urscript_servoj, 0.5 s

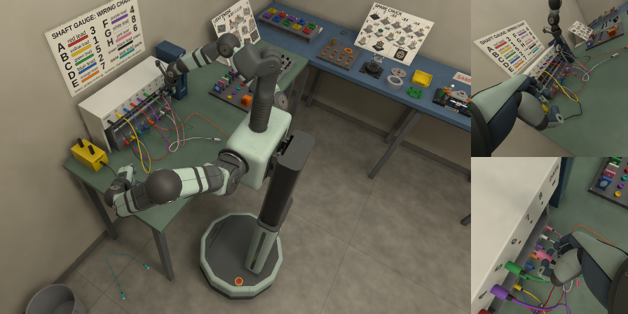R joints 137 -1 12 91 12 -24 114, 619 -139 1079, 53 54 -66, -8 -74 -67, 3, tips 15 28 90, 16 48 92, 5 38 53, -9 37 46. L joints 170 44 -38 119 -38 -36 -70, 394 302 1102, 5 -41 -91, -67 66 -34, 14, tips 14 -21 90, 14 -58 91, 6 -37 62, -8 -34 55. Torso joints 807. Base. Camera -178 748 2106, 23 -57 -79, -88 -47 8
servoj([2.3950, -0.0137, 0.2036, 1.5901, 0.2131, -0.4176, 1.9967]) # right
rq_move(247) # right
set_thumb([0.015, 0.028, 0.090]) # right
set_index([0.016, 0.048, 0.092]) # right
set_middle([0.005, 0.038, 0.053]) # right
set_ring([-0.009, 0.037, 0.046]) # right
servoj([2.9610, 0.7748, -0.6590, 2.0694, -0.6548, -0.6253, -1.2221]) # left
rq_move(212) # left
set_thumb([0.014, -0.021, 0.090]) # left
set_index([0.014, -0.058, 0.091]) # left
set_middle([0.006, -0.037, 0.062]) # left
set_ring([-0.008, -0.034, 0.055]) # left
set_torso([0.807])
set_base([0.000, 0.000, 0.0000])

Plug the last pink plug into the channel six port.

servoj([2.3865, -0.0144, 0.2012, 1.5718, 0.2121, -0.4241, 1.9919]) # right
rq_move(253) # right
set_thumb([0.018, 0.043, 0.082]) # right
set_index([0.018, 0.033, 0.082]) # right
set_ring([-0.008, 0.037, 0.046]) # right
servoj([2.9607, 0.7758, -0.6591, 2.0684, -0.6552, -0.6265, -1.2218]) # left
rq_move(213) # left
set_middle([0.006, -0.036, 0.062]) # left
set_ring([-0.009, -0.034, 0.056]) # left
set_base([0.000, 0.000, 0.0003])
